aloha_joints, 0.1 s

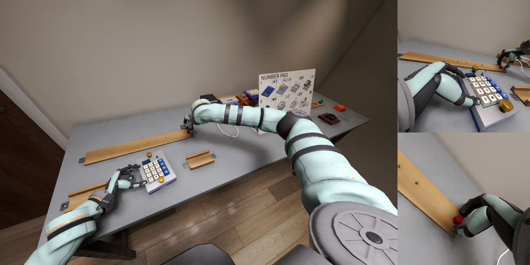R joints 75 61 -68 95 70 -72 81, 617 -217 27, -1 0 -100, 100 0 -1, 31, tips 12 18 104, 20 61 105, 5 61 105. L joints 20 31 -31 128 32 -57 103, 451 31 35, 16 -85 -49, -98 -18 -1, 39, tips 17 -4 105, 15 -75 106, 6 -37 61. Torso joints 189. Base. Camera 174 -36 490, 63 -34 -70, -40 -91 8
[0.344, 0.549, -0.547, 2.238, 0.550, -0.994, 1.802, 0.48, 0.017, -0.004, 0.105, 0.015, -0.075, 0.106, 0.006, -0.037, 0.061, 1.308, 1.056, -1.190, 1.667, 1.228, -1.252, 1.419, 0.38, 0.012, 0.018, 0.104, 0.020, 0.061, 0.105, 0.005, 0.061, 0.105, 0.189, 0.000, 0.000, 0.000]

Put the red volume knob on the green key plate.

[0.345, 0.546, -0.551, 2.230, 0.551, -0.999, 1.802, 0.49, 0.012, -0.004, 0.105, 0.012, -0.074, 0.106, 0.006, -0.037, 0.061, 1.308, 1.054, -1.190, 1.661, 1.228, -1.249, 1.415, 0.37, 0.013, 0.019, 0.104, 0.020, 0.060, 0.105, 0.005, 0.061, 0.105, 0.188, 0.000, 0.000, 0.000]
